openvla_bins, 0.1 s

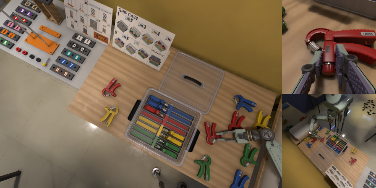R 523 281 1020, -82 18 54, -6 -97 24, 22. Base. Camera 1090, 0 -24 -97

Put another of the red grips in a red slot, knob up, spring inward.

128 127 123 127 130 128 28 128 128 128
